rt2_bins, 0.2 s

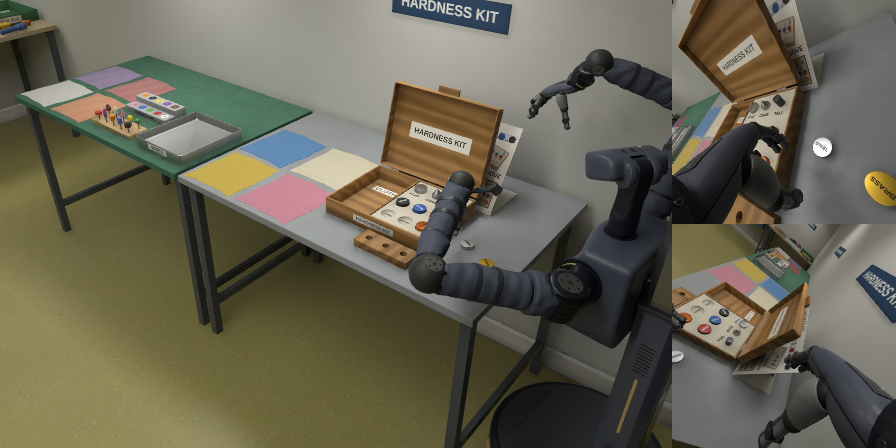R 407 -229 360, 0 0 -100, 100 0 0, 96, tips 15 -12 123, 21 106 124, 4 106 125, -13 107 122, -28 104 102. L 478 97 109, 0 0 -100, -69 72 0, 62, tips 15 -8 124, 24 -85 125, 6 -86 125, -10 -40 66, -21 -39 59. Base. Camera -400 1415 1123, 61 -58 -55, -69 -72 -1

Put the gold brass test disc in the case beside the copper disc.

0 128 128 128 128 128 128 0 128 128 128 128 128 128 128 128 128 128 128 128 128 128 128 100 122 127 127 128 119 90 128 128 128 128 128 128 128 128 128 128 128 128 128 128 128 128 128 128
